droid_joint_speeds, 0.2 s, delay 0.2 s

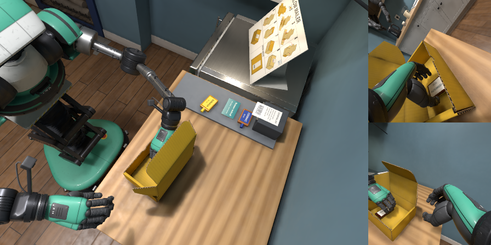R joints 78 70 -46 108 84 -48 36, 602 -222 1071, 28 52 -81, 93 7 37, 28, tips 15 25 124, 21 68 125, 4 68 125, -12 69 122, -28 71 109. L joints 83 18 -52 63 87 -78 -68, 645 26 898, 24 -6 -97, 13 99 -3, 63, tips 16 -6 124, 21 -84 125, 4 -85 125, -12 -86 121, -28 -87 110. Torso joints 174. Base. Camera 815 -237 1724, -17 45 -87, 88 46 6

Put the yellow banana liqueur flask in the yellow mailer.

[0.00, 0.00, 0.00, 0.00, 0.00, 0.00, 0.01, 0.71, 0.000, 0.000, 0.000, 0.000, 0.000, 0.000, 0.000, 0.000, 0.000, 0.000, 0.000, 0.000, 0.000, 0.000, 0.000, 0.06, 0.36, 0.14, 0.46, 0.15, -0.24, 0.25, 0.36, 0.000, 0.000, 0.000, 0.000, 0.000, 0.000, 0.000, 0.000, 0.000, 0.000, 0.000, 0.000, 0.000, 0.000, 0.000, 0.000, 0.000, 0.000, 0.00]
